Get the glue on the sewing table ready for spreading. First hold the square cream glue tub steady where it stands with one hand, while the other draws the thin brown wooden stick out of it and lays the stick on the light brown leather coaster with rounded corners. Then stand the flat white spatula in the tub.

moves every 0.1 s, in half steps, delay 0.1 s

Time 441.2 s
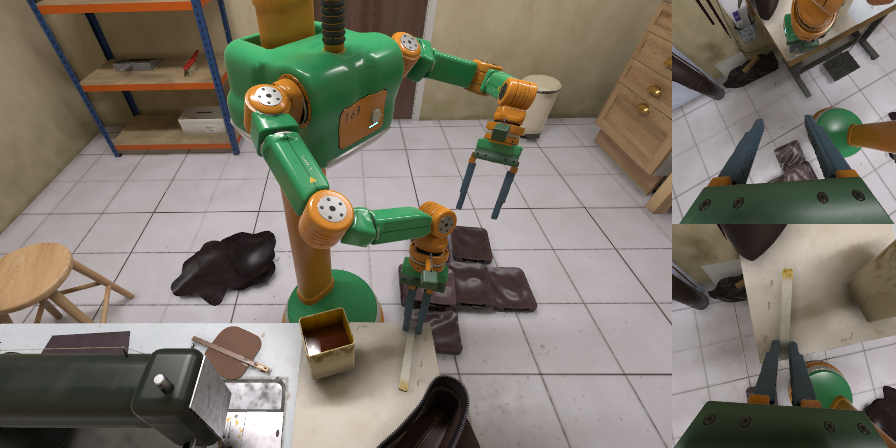C544 R530655332487591460406500533012e491587345 L569622382477586455410500544060e584582458

R498496502
R496476499500502500500
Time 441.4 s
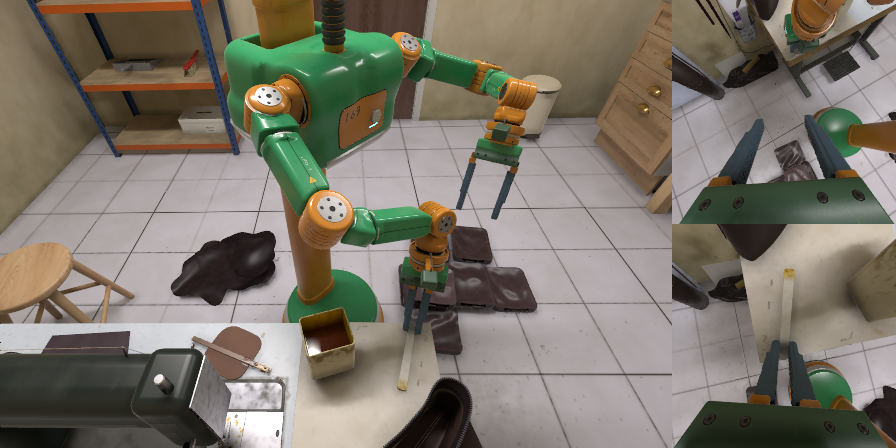C544 R530655332487591460405500533012e491587345 L569622382477586455410500544060e584582458

R494454499502504498500
R488430498505512495500
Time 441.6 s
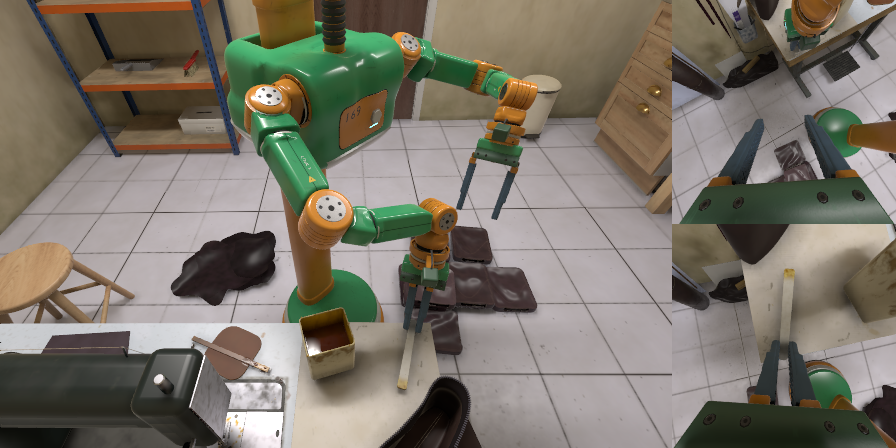C544 R530652332487591461406501533012e491586344 L569622382477586455410500544060e584582458

R482412497510520492500
R478400496512524488500e472450473
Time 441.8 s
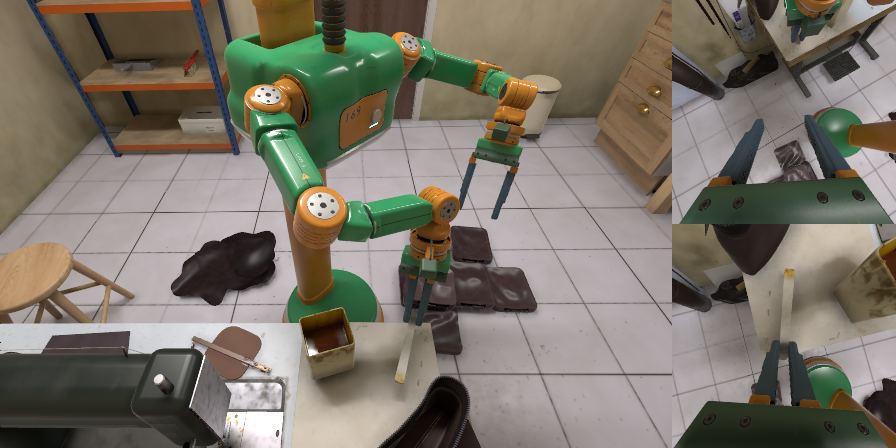C544 R529644332488592463408503538012e489583342 L569622382477586455410500544060e584582458

R477396494514526488500e466432472
R475396493514530488500e469424478
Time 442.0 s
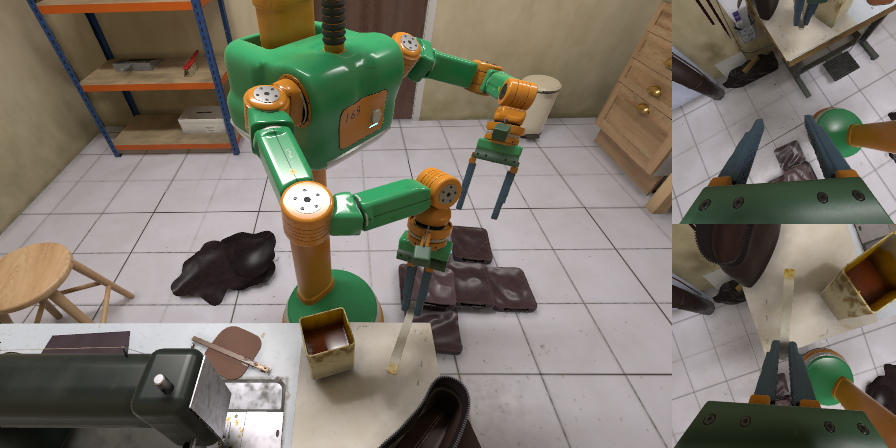C544 R527633332490595469412506546012e485578339 L569622382477586455410500544060e584582458

R476400496515530486500e466422486 Le500498498
R476414496515530486500e463438491
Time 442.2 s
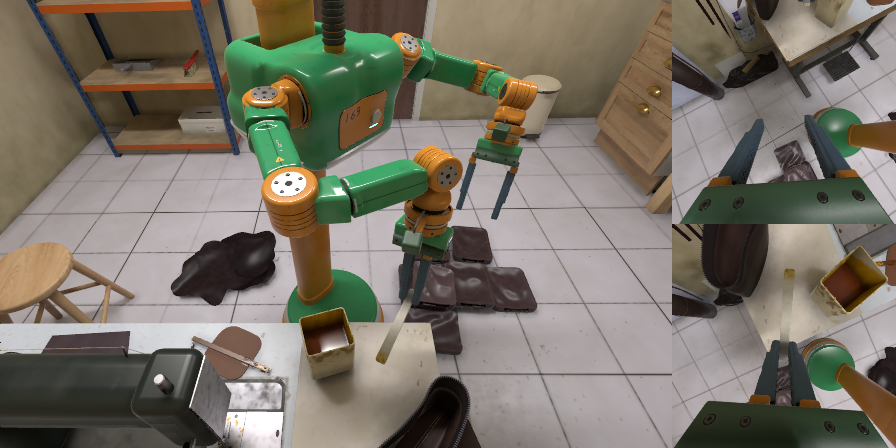C544 R525622331492597475417507556012e481570336 L569622381477586455410500544060e584582458

R476432496515530486500e462456495
R476458496517530487500e462476495
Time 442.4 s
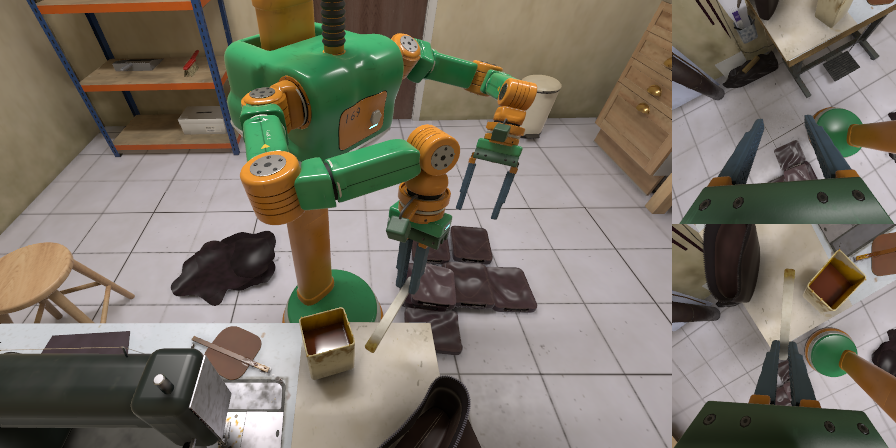C544 R522614331495598481424509565012e477563335 L569622382477586455410500544060e584582458

R479480494517530485500e456488496
R479492494515532484500e460502497
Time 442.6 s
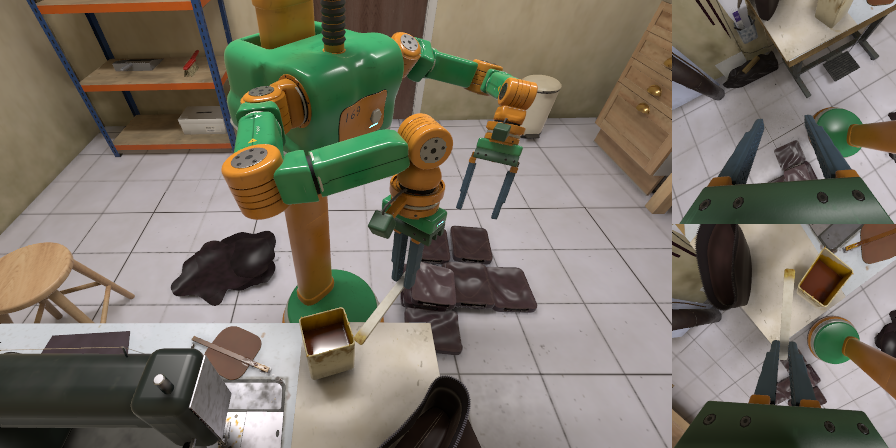C544 R520610330499599488432508573012e472560334 L569622382477586455410500544060e584582458

R478494496515532484500e458508498
R478496496515530486500
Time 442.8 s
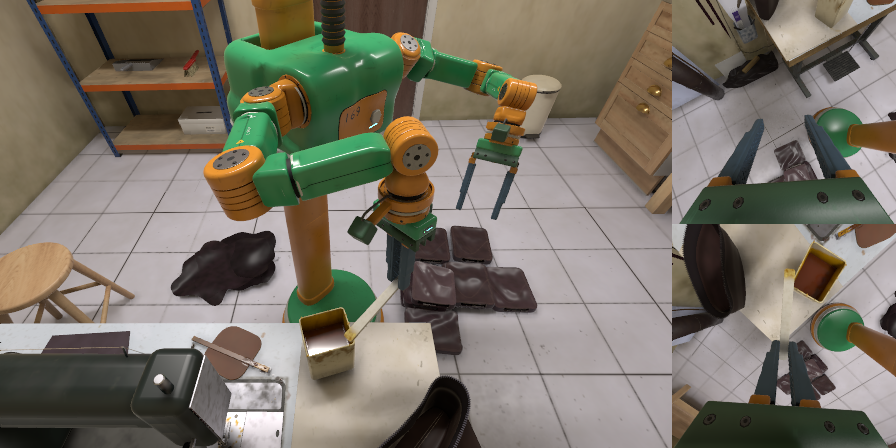C544 R518609329504600493442508581012e467560334 L569622381477586455410500544060e584582458

R478496496515528486500
R479494494515530484500 L500500502
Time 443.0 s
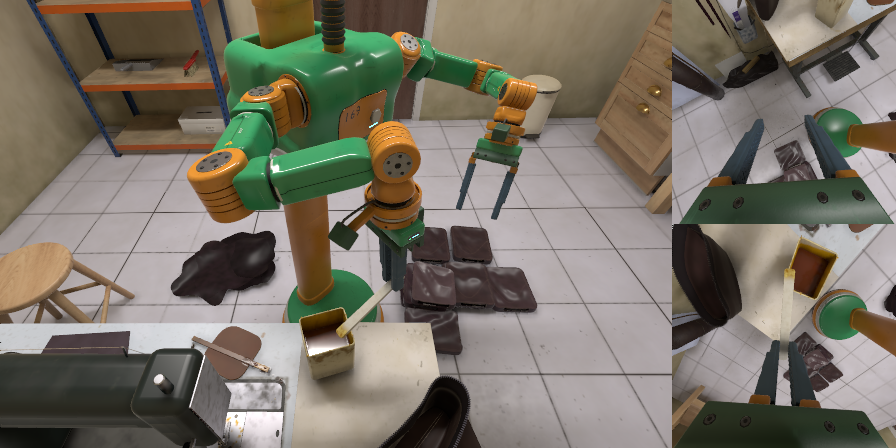C544 R516609329509600498452507587012e462561334 L569622381477586455410500544060e584582458

R479494494515530484500
R483496495512524488500
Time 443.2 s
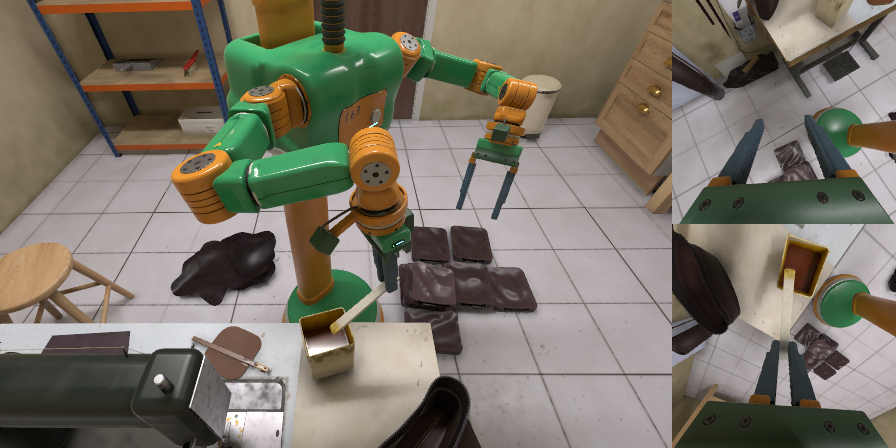C544 R514608328516599502462504592012e457562335 L569622382477586455410500544060e584582458

R486496498510520490500
R492498501507512495500
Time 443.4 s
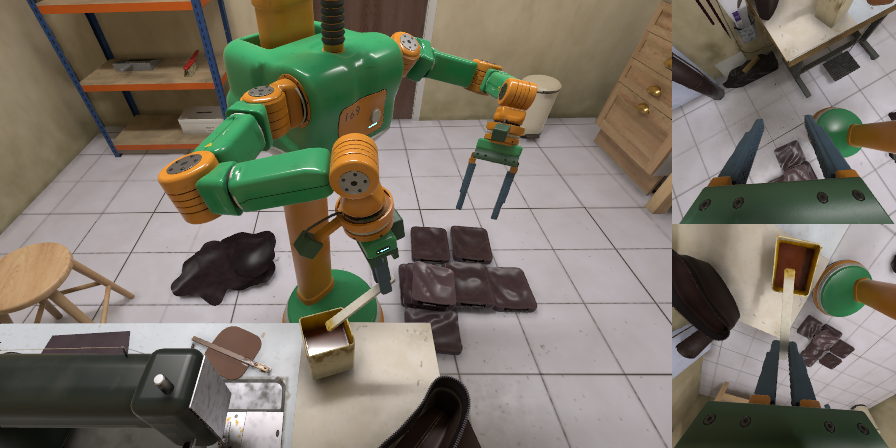C544 R512608328520598505470502595012e453563335 L569622381477586455410500544060e584582458

hold
hold
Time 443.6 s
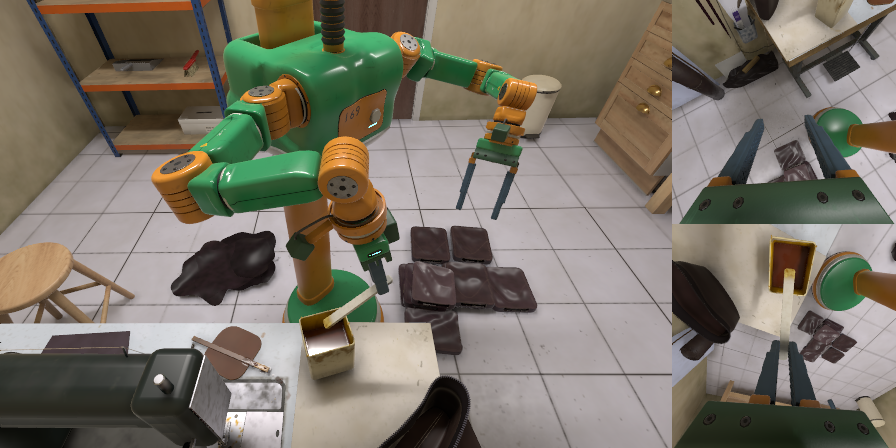C544 R511608327522597506474500596012e451563336 L569622381477586455410500544060e584582458

hold
hold
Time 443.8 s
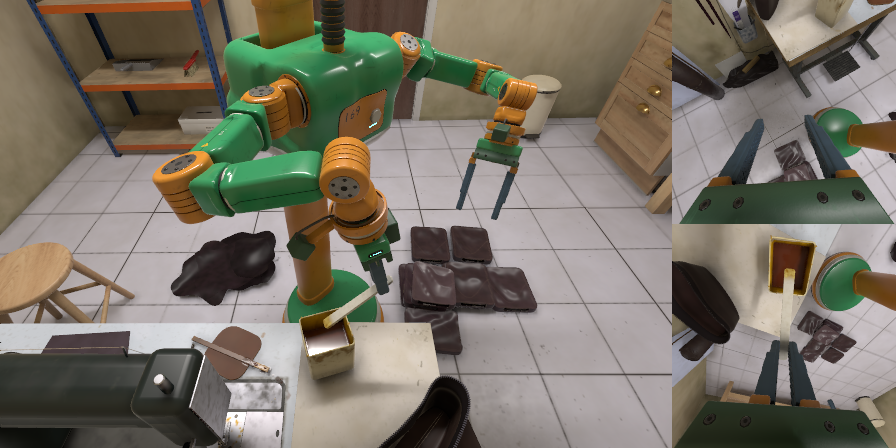C544 R511608327522597506474500596012e451563336 L569622381477586455410500544060e584582458

hold
R499498504
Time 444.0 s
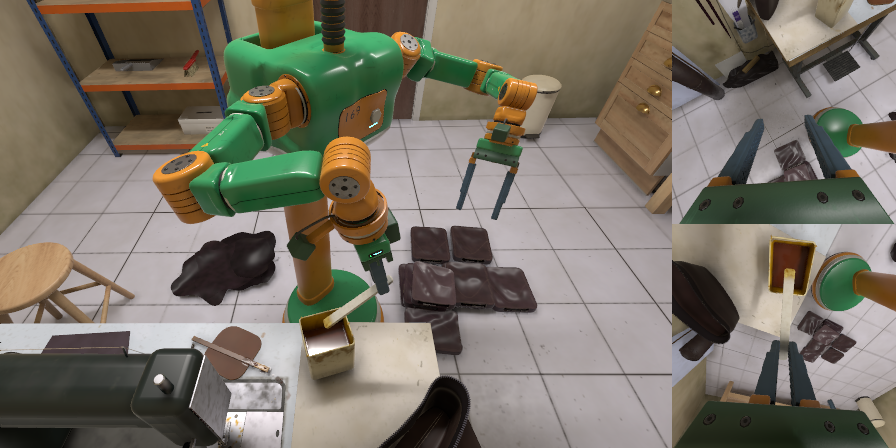C544 R511608327522597506473500596012e451563336 L569622381477586455410500544060e584582458

hold
hold
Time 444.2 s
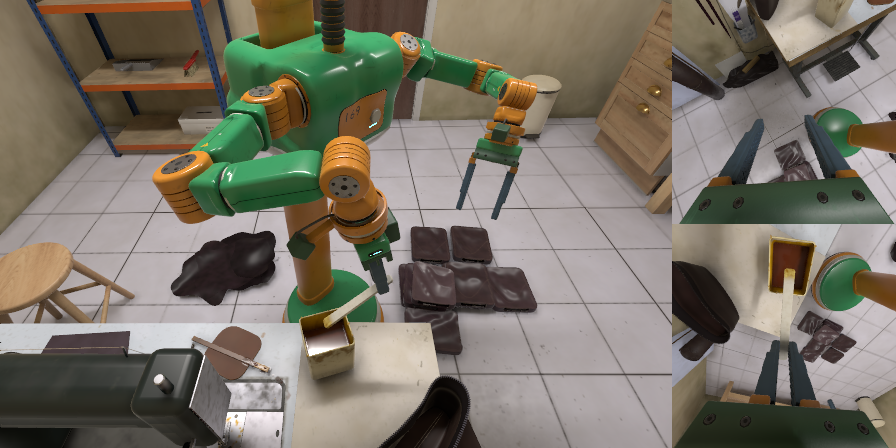C544 R511608328522597506473500596012e451563336 L569622381477586455410500544060e584582458

hold
R490512498502500490500
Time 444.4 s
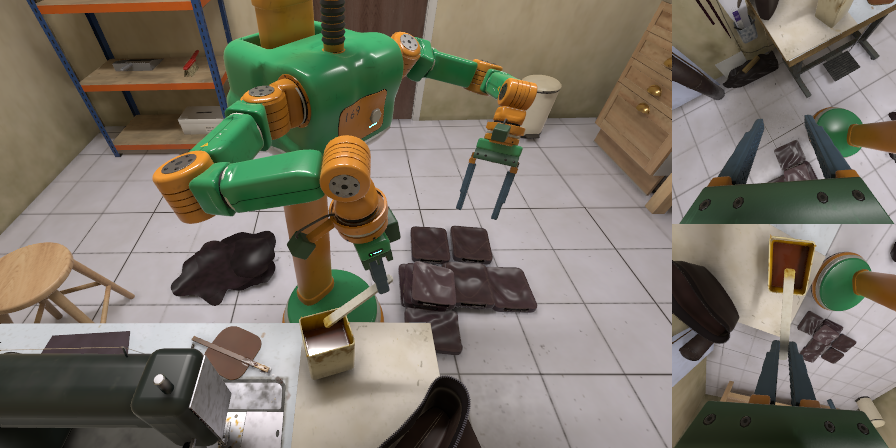C544 R511608328522597506473500596012e451563336 L569622381477586455410500544060e584582458

R480526496503500482500
R471538493507500475500
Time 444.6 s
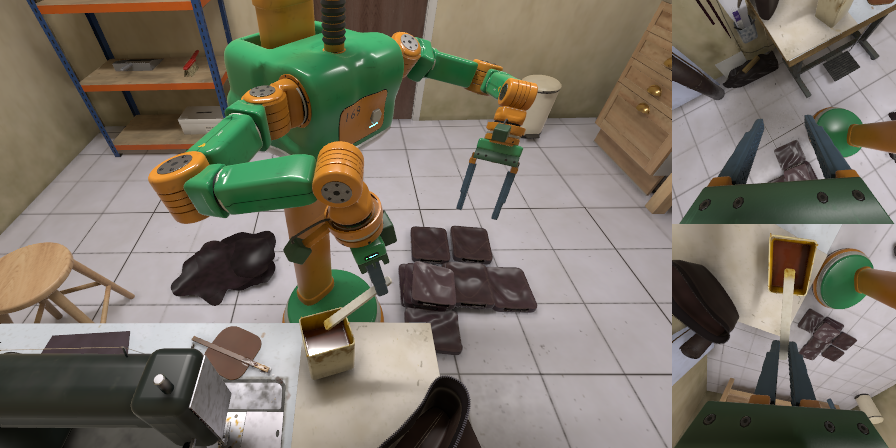C544 R510610327526596507473500596012e449563337 L569622382477586455410500544060e584582458

R465546492509500471500
R463548489509502471500
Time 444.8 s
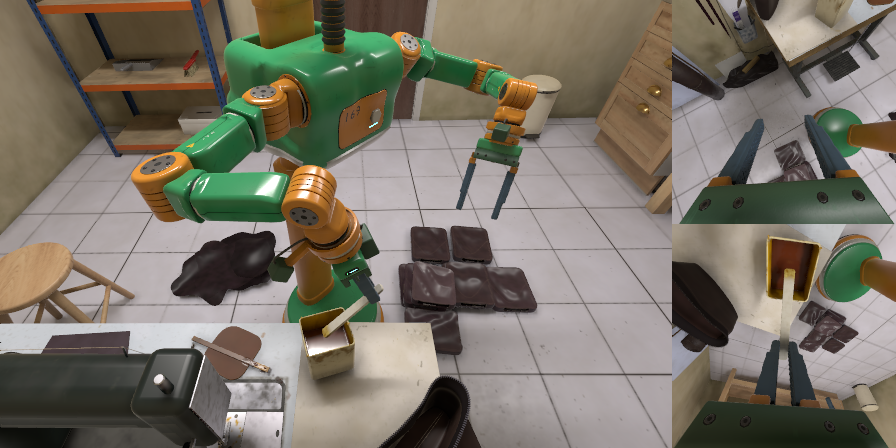C544 R507614326536593510473500596012e442565340 L569622382477586455410500544060e584582458

R463546489507502473500
R467544490504502476500
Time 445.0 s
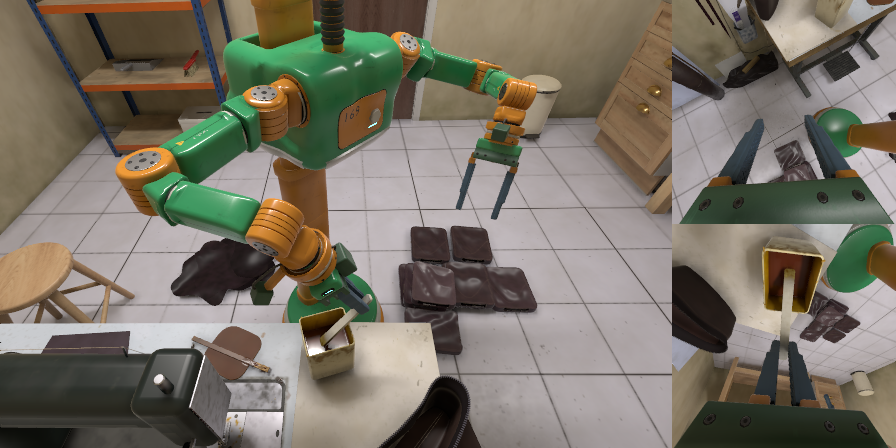C544 R503619325546588513473500596012e435566344 L569622381477586455410500544060e584582458

R471540493503500482500
R480532496502500488500
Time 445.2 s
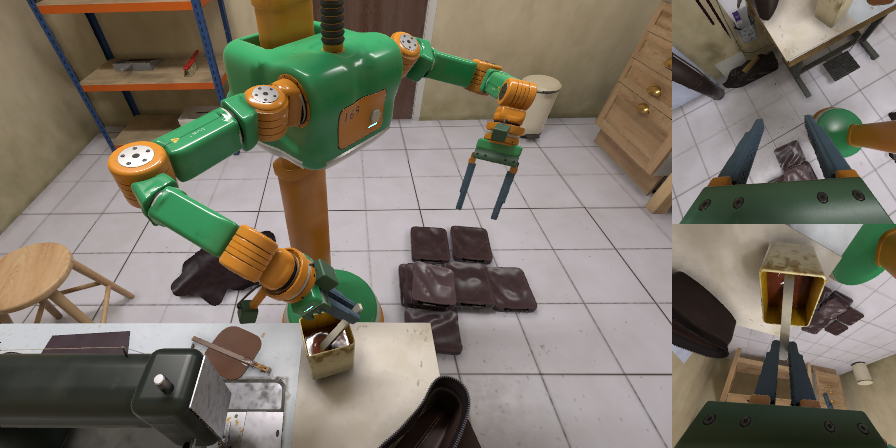C544 R500624324553583514474500596012e430566347 L569622381477586455410500544060e584582458

R488522498501500494500
R494512501
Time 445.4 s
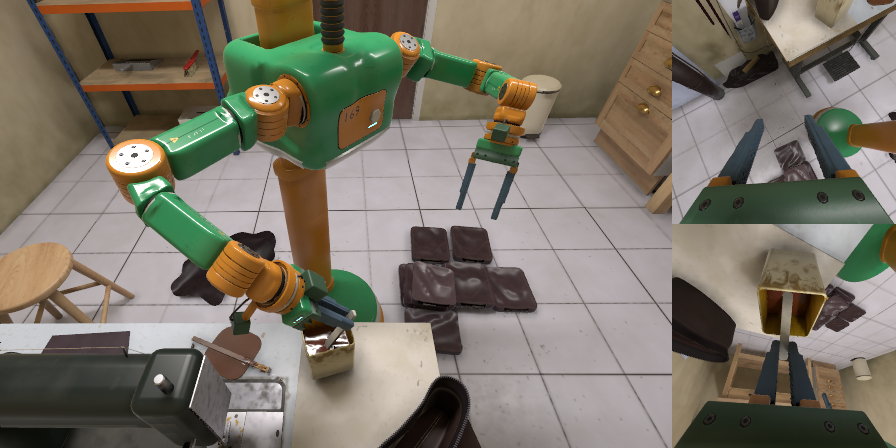C544 R498627324557581516474500596012e429566349 L569622381477586455410500544060e584582458

R498502502500500500524
hold
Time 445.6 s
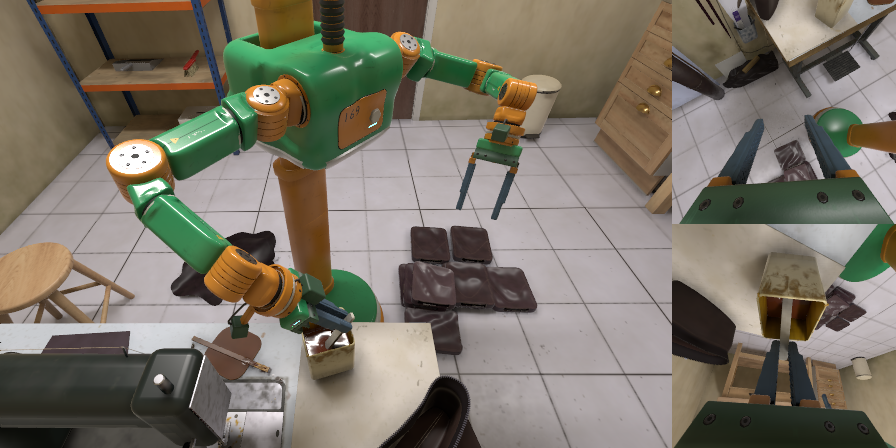C544 R497628324557581516473500596012e429566349 L569622381477586455410500544060e584582458

hold
hold
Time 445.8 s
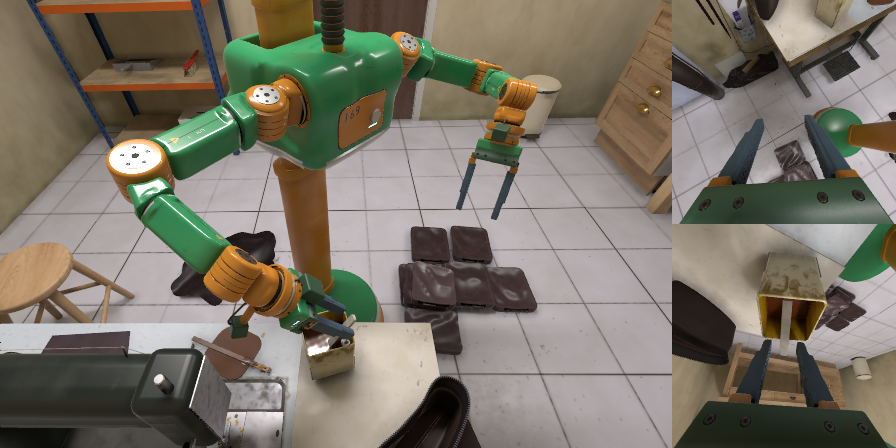C544 R497628324557581516473500596036e429566349 L569622381477586455410500544060e584582458

hold
hold
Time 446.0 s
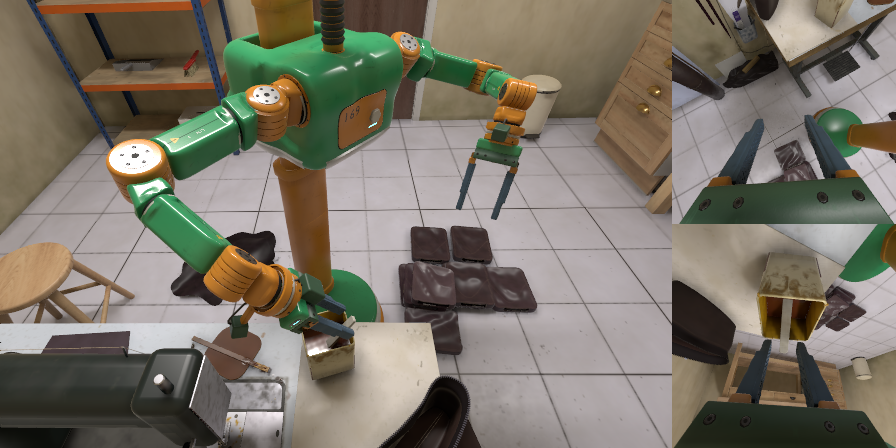C544 R497628324557581516473500596036e429566349 L569622381477586455410500544060e584582458

hold
hold
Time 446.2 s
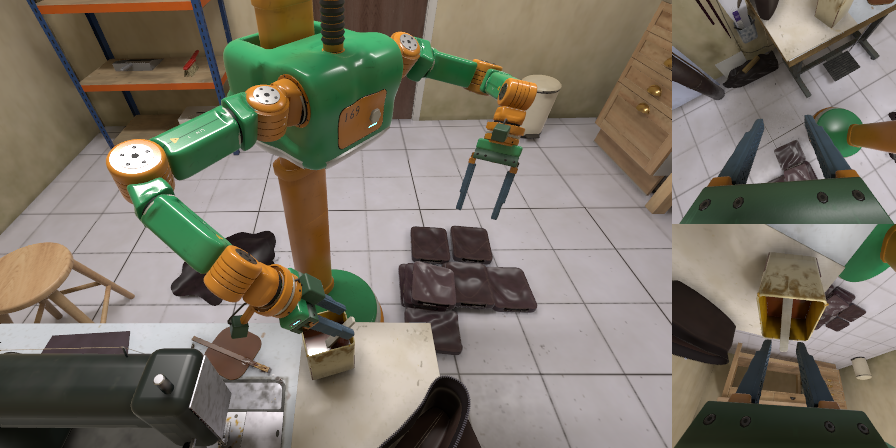C544 R497628324557581516473500596036e429566349 L569622381477586455410500544060e584582458

R494476499493504505500
R491450496486508510500
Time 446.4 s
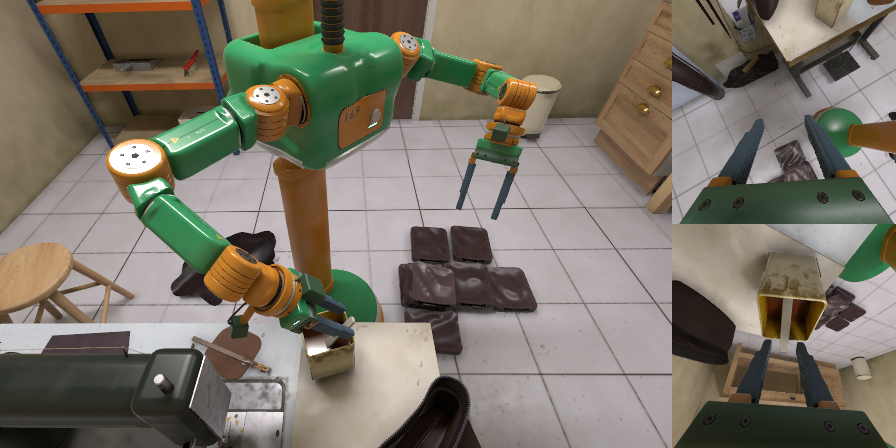C544 R497628324557581515474500596036e429566349 L569622381477586455410500544060e584582458

R489428496479510513500
R491418496477512514534
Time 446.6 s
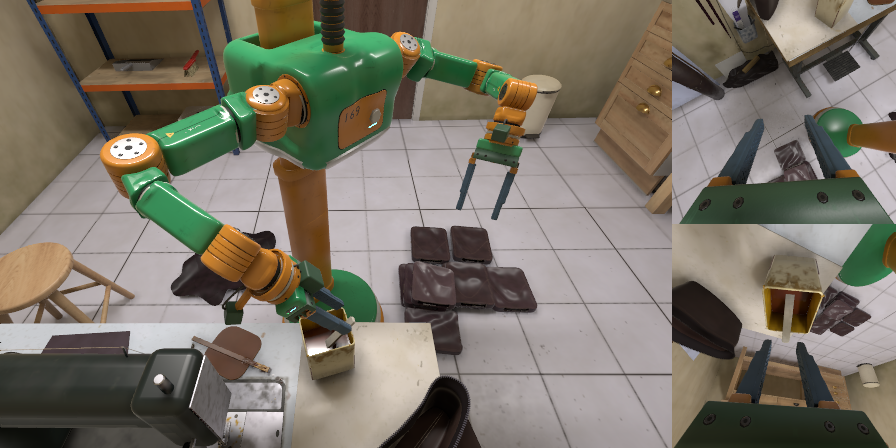C544 R496621323553584508477505597036e427565351 L569622381477586455410500544060e584582458

R495422495477512514500
R497436495481510513500
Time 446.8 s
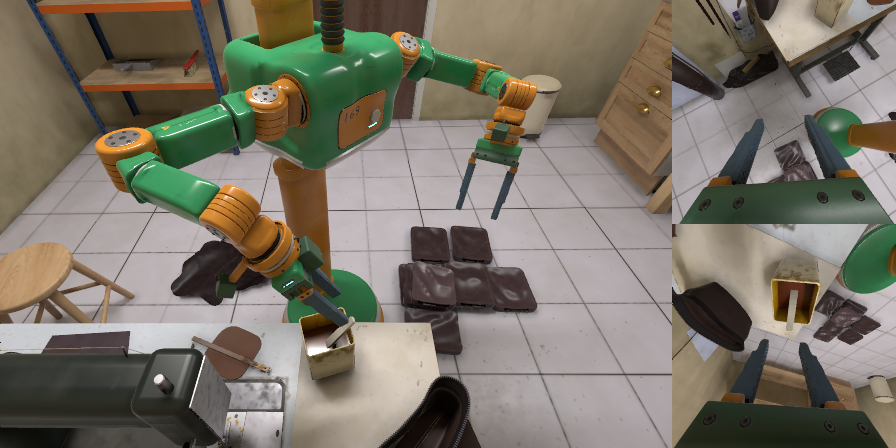C544 R495612322548587497481513597055e425563353 L569622382477586455410500544060e584582458

R498462498489506506500
hold
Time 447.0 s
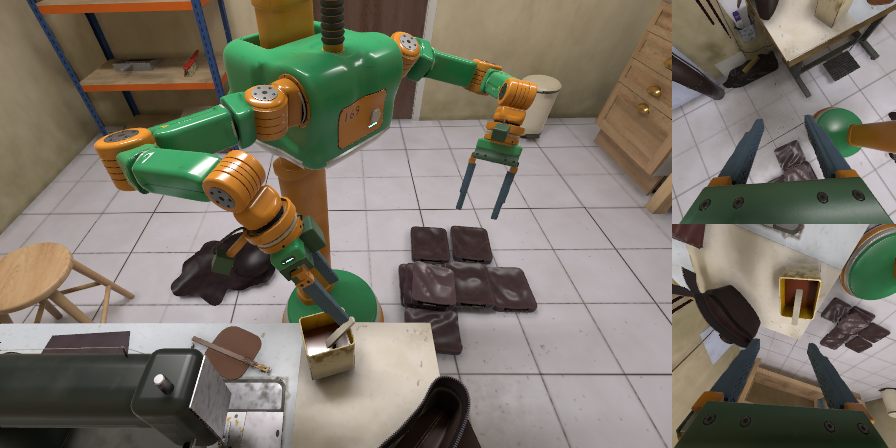C544 R494606321544589490484519597070e425563352 L569622382477586455410500544060e584582458

R500498502
hold
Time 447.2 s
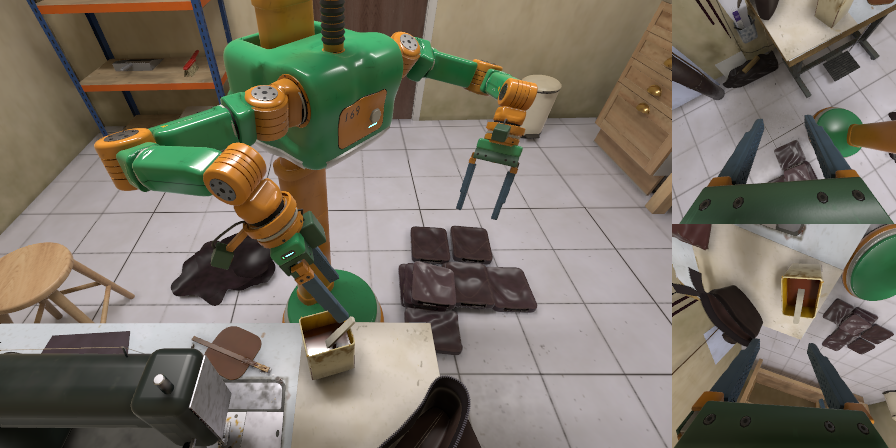C544 R494606321544589489485519597070e425563353 L569622381477586455410500544060e584582458

hold
hold
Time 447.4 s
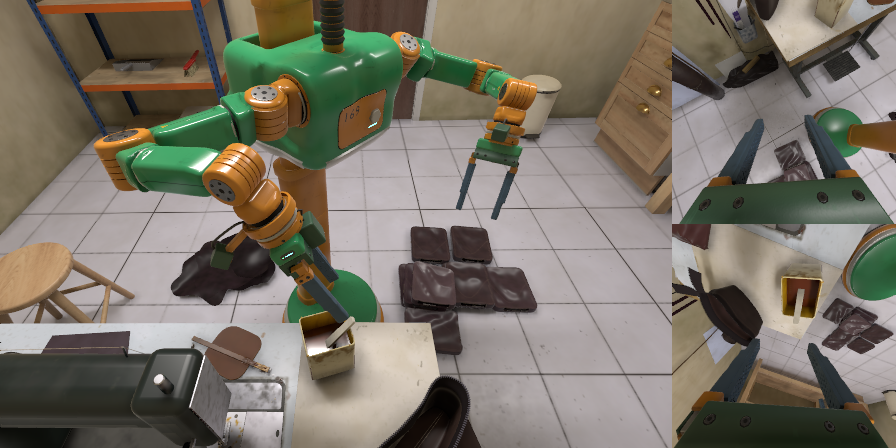C544 R494606321545589489485519597070e425563353 L569622381477586455410500544060e584582458

hold
hold
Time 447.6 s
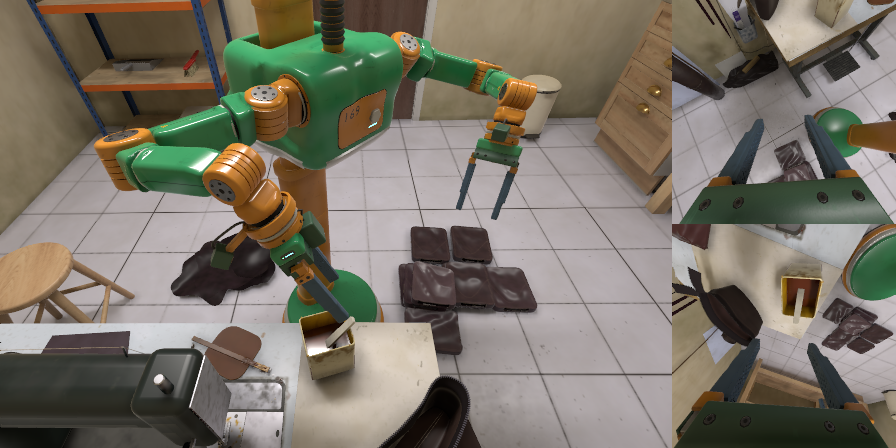C544 R495606321545589489485519597070e425563353 L569622381477586455410500544060e584582458

R502498502
hold
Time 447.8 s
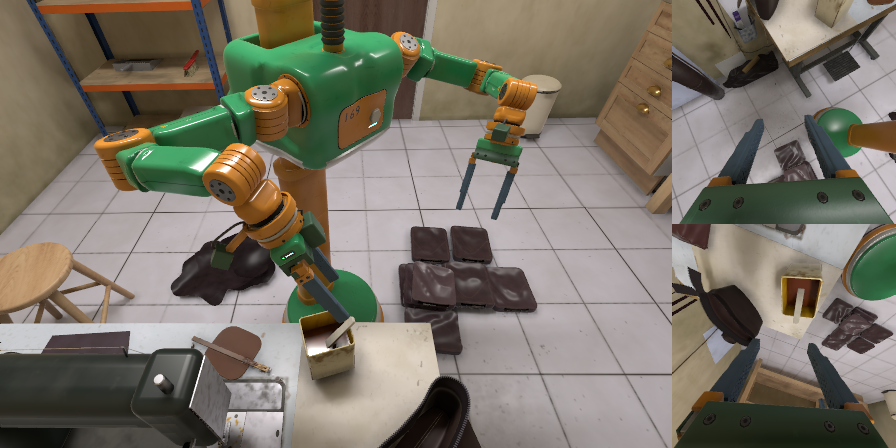C544 R495606321545589490485519597070e425563353 L569622381477586455410500544060e584582458

hold
hold
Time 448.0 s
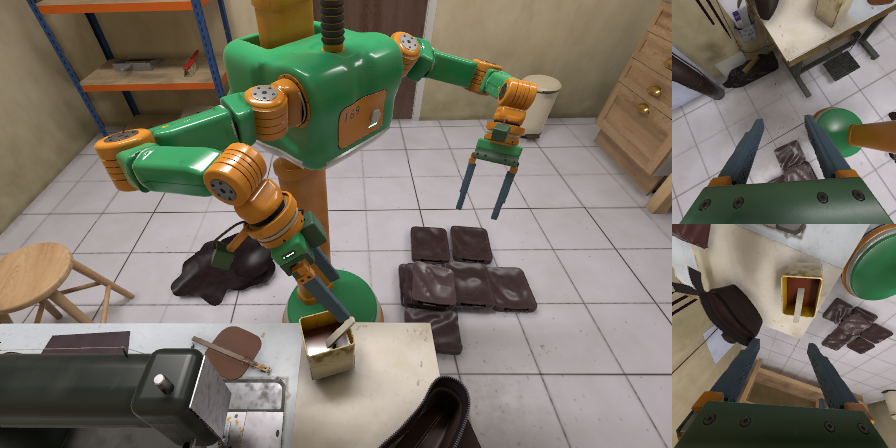C544 R495606321545589490484519597070e425563352 L569622381477586455410500544060e584582458

R499500504
hold
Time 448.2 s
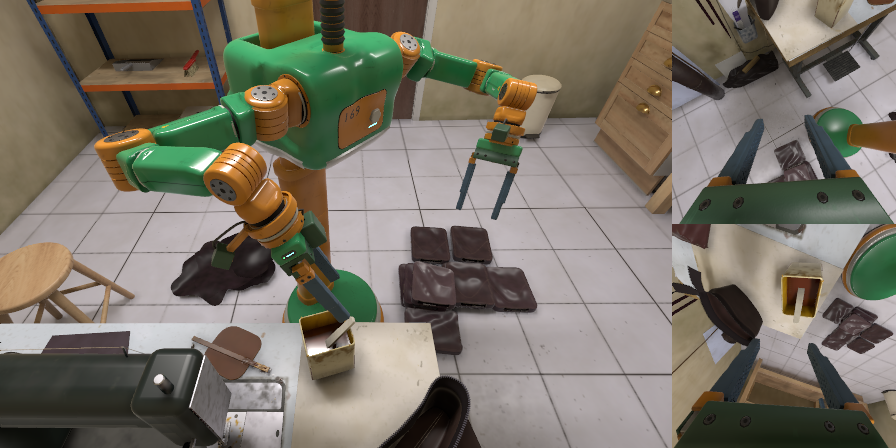C544 R495606321545589489484519597070e425563352 L569622381477586455410500544060e584582458

R500500502
hold
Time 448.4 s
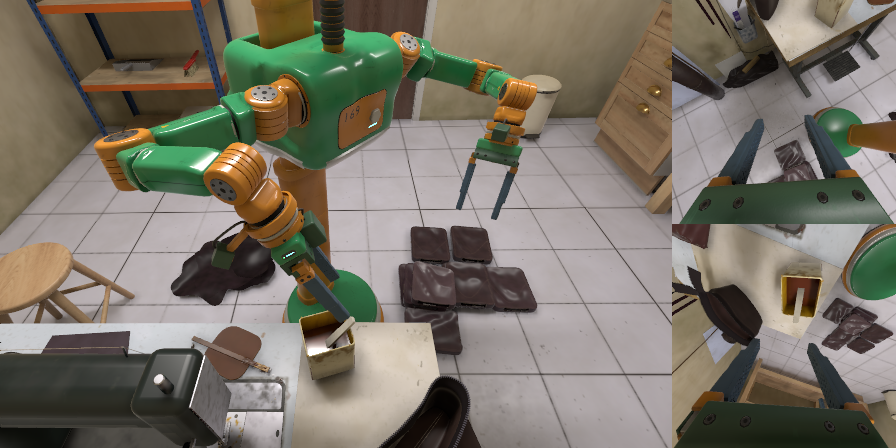C544 R495606321545589489485519597070e425563352 L569622381477586455410500544060e584582458

hold
hold
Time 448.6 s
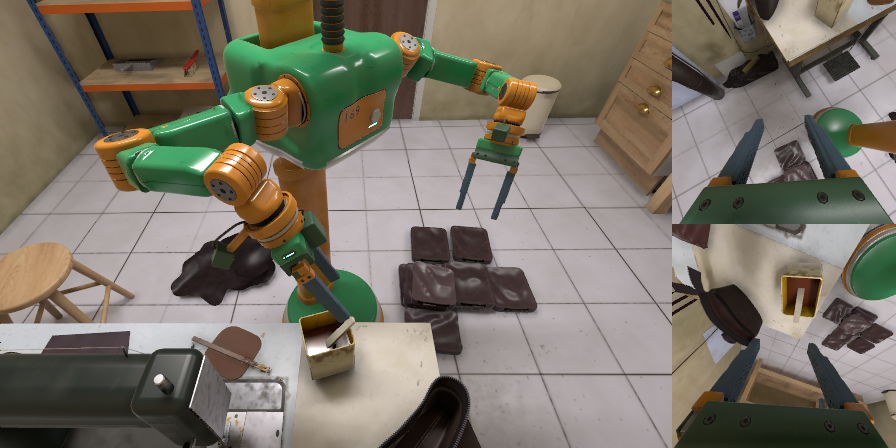C544 R495606321545589489485519597070e425563352 L569622381477586455410500544060e584582458

hold
hold
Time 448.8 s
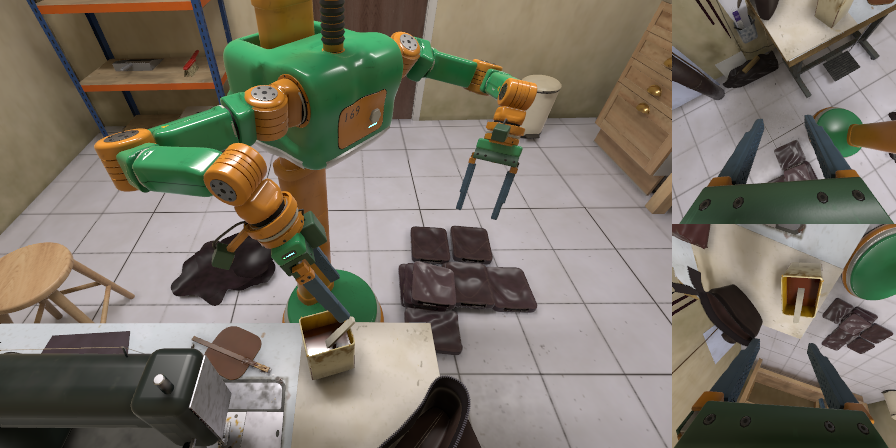C544 R495606321545589490485519597070e425563352 L569622381477586455410500544060e584582458

hold
hold
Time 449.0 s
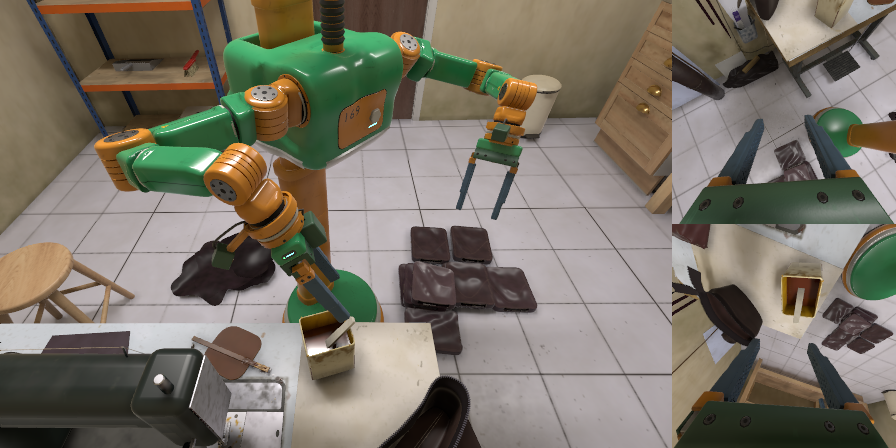C544 R495606321545589489485519597070e425563352 L569622381477586455410500544060e584582458

hold
hold
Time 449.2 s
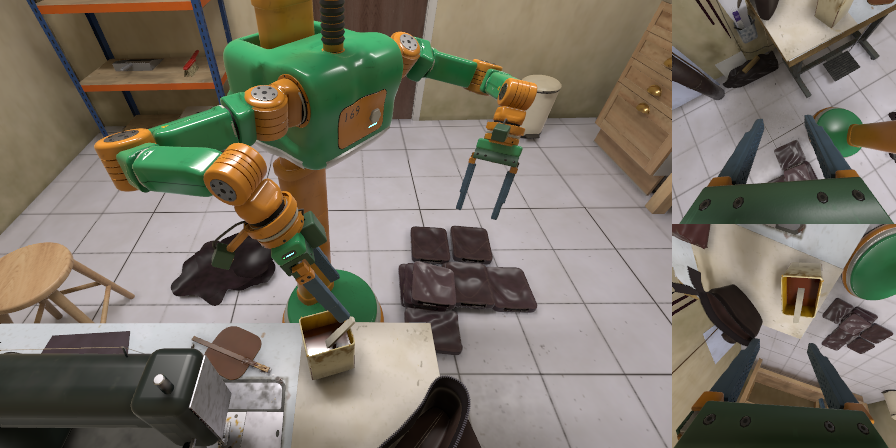C544 R495606321545589489485519597070e425563352 L569622381477586455410500544060e584582458

done
